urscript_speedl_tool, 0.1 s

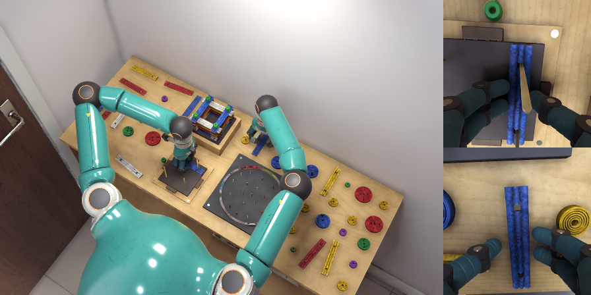R 115 1595 892, 0 100 1, -85 -1 52, 32, tips 0 -25 145, 12 23 146, -12 24 146. L -154 1581 803, -1 100 0, 53 1 85, 18, tips 0 19 145, 12 -16 146, -12 -16 146. Base. Camera 1612, -2 88 48, 100 2 0

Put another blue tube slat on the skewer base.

speedl(in_tool([0.000, 0.000, 0.000, 0.00, 0.00, 0.00]), a=5) # right
rq_move(205) # right
set_thumb([0.000, 0.030, -0.004]) # right
set_index([0.000, -0.035, -0.004]) # right
set_middle([0.000, -0.022, 0.000]) # right
speedl(in_tool([0.000, 0.003, -0.004, 0.00, 0.00, 0.00]), a=5) # left
rq_move(247) # left
set_thumb([0.000, 0.023, 0.009]) # left
set_index([0.000, -0.018, 0.006]) # left
set_middle([0.000, -0.016, 0.005]) # left
set_base([0.000, 0.000, 0.00])
